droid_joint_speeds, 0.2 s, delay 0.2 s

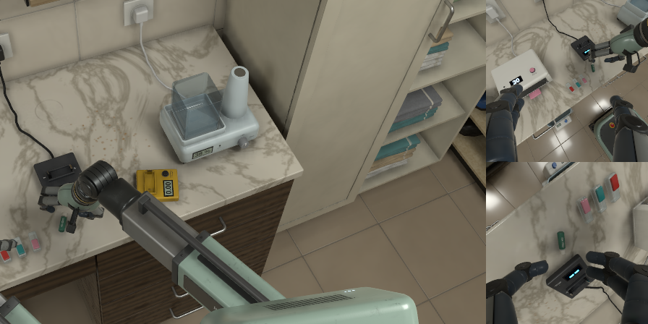R joints -22 87 121 5 -63 -37, 638 84 863, 35 22 -91, 47 80 37, 50, tips 0 -34 132, 12 33 132, -12 33 132. L joints 26 106 22 29 -85 29, 557 285 1037, 51 -29 -81, -59 -81 -8, 126, tips 0 75 145, 12 -74 147, -12 -74 147. Torso joints 602. Camera -176 251 2306, 44 -34 -83, -45 -88 12

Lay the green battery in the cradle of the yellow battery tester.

[0.00, -0.01, 0.005, 0.00, 0.01, 0.00, 0.60, 0.000, 0.000, 0.000, 0.000, 0.000, 0.000, 0.000, 0.000, 0.000, 0.00, 0.00, 0.000, 0.00, 0.00, 0.00, 0.00, 0.000, 0.000, 0.000, 0.000, 0.000, 0.000, 0.000, 0.000, 0.000, 0.000]
